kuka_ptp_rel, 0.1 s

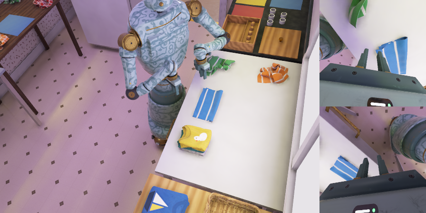R joints 31 24 -58 134 135 163 90, 307 -99 886, 17 -1 -99, -99 1 -17, 26. L joints 36 34 -62 136 92 -143 42, 315 126 885, 17 -1 -98, 98 0 17, 26. Torso joints 348. Base. Camera 1321 -726 2279, -55 27 -79, 56 82 -11

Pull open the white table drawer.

R: PTP_REL {A1 -0.61, A2 0.61, A3 0.43, A4 0.44, A5 -0.16, A6 -1.78, A7 -1.07}
R: GRIP(31.8)
L: PTP_REL {A1 -0.03, A2 0.03, A3 0.01, A4 0.05, A5 -0.02, A6 0.01, A7 -0.01}
